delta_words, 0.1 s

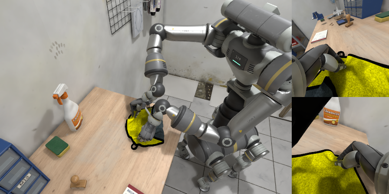R -73 745 604, -18 91 -38, -90 0 43, 0, tips 14 31 105, 14 44 106, 5 37 53, -8 36 47, -18 35 42. L -43 756 471, -40 91 13, 32 0 95, 0, tips 14 -30 105, 14 -42 105, 5 -37 55, -8 -33 50, -18 -33 45. Camera 1653, -1 71 71, 100 1 0

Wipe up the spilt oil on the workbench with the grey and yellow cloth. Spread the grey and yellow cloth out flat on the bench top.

R right 6 up 26 away 3t505540475i509463473m500499501r500500500l500500500 L right 6 up 31 away 2 tipaway 0t505460476i509536473m500500498r500499498l500499498
